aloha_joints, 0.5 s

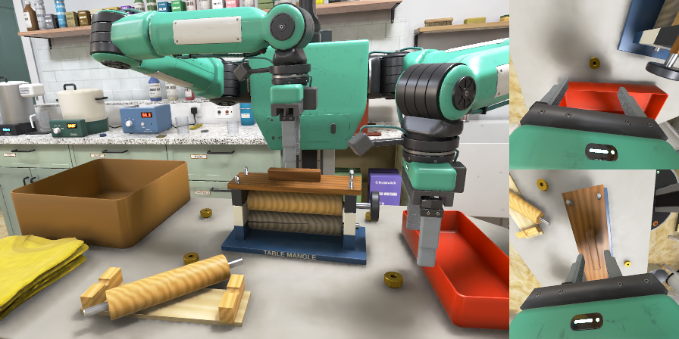R joints 108 21 -96 101 -73 88 -5, 526 -16 182, -1 0 -100, -99 10 1, 38. L joints 98 34 -100 88 -83 84 137, 651 176 82, 0 0 -100, -100 10 0, 96. Torso joints 606. Base. Camera 1138 32 334, -94 -18 -29, -17 98 -5
[1.706, 0.598, -1.753, 1.540, -1.454, 1.466, 2.399, 0.88, 1.882, 0.368, -1.669, 1.764, -1.273, 1.535, -0.096, 0.35, 0.606, 0.000, 0.000, 0.000]

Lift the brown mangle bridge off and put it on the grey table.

[1.706, 0.598, -1.753, 1.540, -1.454, 1.466, 2.397, 0.88, 1.842, 0.359, -1.693, 1.772, -1.316, 1.500, -0.084, 0.35, 0.606, 0.000, 0.000, 0.000]
